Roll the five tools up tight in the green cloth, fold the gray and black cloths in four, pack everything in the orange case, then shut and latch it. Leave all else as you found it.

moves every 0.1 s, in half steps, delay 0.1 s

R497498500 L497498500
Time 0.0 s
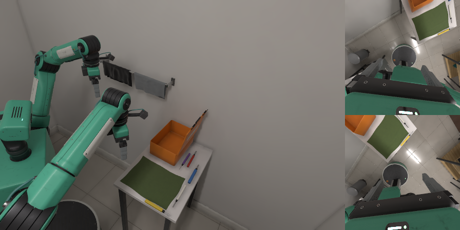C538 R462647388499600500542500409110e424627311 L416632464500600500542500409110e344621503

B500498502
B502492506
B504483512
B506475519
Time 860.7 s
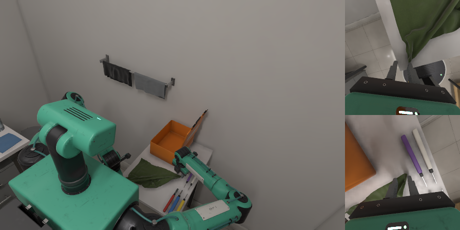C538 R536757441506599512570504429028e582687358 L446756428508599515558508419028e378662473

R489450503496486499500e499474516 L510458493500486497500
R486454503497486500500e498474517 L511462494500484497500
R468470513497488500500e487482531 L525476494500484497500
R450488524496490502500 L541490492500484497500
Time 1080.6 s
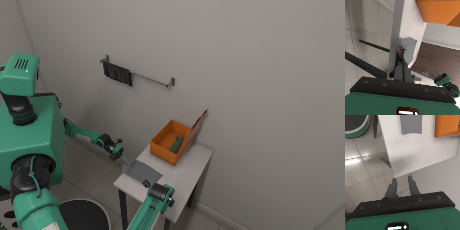C538 R515726378520591537542458580031e464669274 L456756455578547458541412478003e328743513

L518466490515500525500
L520468488515502528500
L520468488515502528500
L518468487516500527500
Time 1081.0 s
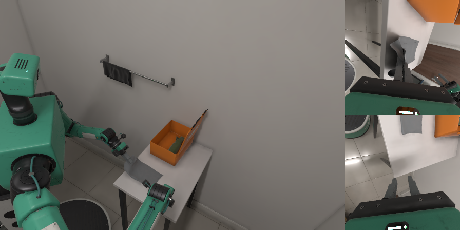C538 R515726378520591537542458580031e464669274 L460749453567565464557424469003e346746511

L518468487516500527500
L524474487515500528500
L528480482515500531500
L531484482518500531500e621464489
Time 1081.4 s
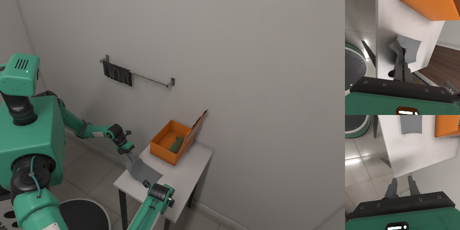C538 R515726378520591537542458580031e464668274 L466742450552581473571441462003e370745509

L529484484518502531500e619448500
L529484484518502531500e613440500
L529486484518500531500e606438493
L528494482516500529500e593440489
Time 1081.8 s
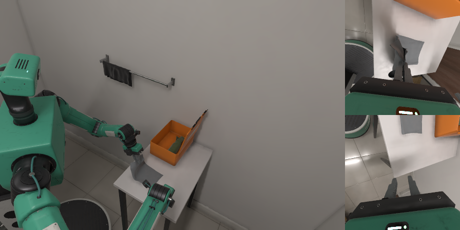C538 R515726378520591537542458580031e464668274 L473739446531594484582465455003e396735507

L528504482515500528500e580442485
L529508484515500528500e573442481
L531510482513500527500e570442476
L531510482513500527500e566442469
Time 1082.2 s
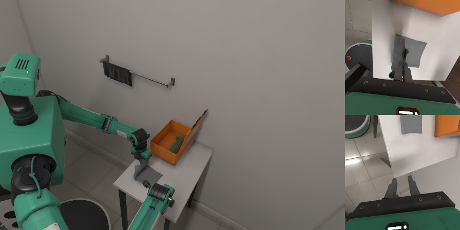C538 R515726378520591537542458580031e464668274 L480740442509600496588490453003e415722504

L529510484515500525500e561442465
L524514487515500522500e553446468
L518518490512500520500e542454471
L517520491509500517500e536456471
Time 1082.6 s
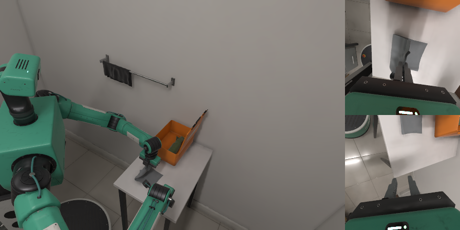C538 R515726378520591537542458580031e464669274 L487743438489599507587513453003e428710497

L517520491509500517500e536458465
L517520491510500518500e536460457
L517520491509500517500e532462455
L511510494e518478470
